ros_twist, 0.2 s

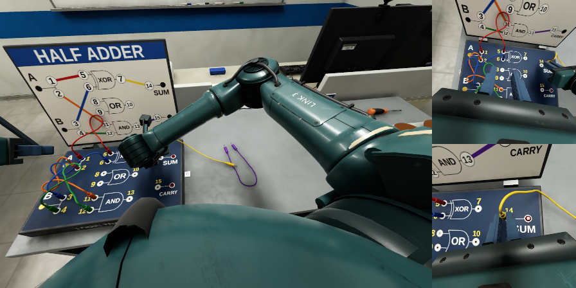R 489 43 102, 63 -4 -78, -5 -100 0, 11. L 458 266 253, 59 -22 -78, -36 -93 -1, 30. Base. Head -22 50. Camera 101 -29 536, 60 -24 -77, -38 -93 0

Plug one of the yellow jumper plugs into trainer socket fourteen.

right_twist: {linear: {x: 0.002, y: 0.007, z: -0.007}, angular: {x: 0.02, y: -0.04, z: -0.02}}
right_gripper: {position: 0.000}
left_twist: {linear: {x: 0.000, y: 0.000, z: 0.000}, angular: {x: 0.00, y: 0.00, z: 0.00}}
left_gripper: {position: 0.030}
cmd_vel: {linear: {x: 0.000, y: 0.000}, angular: {z: 0.00}}
head: {pan: 0.00, tilt: 0.00}
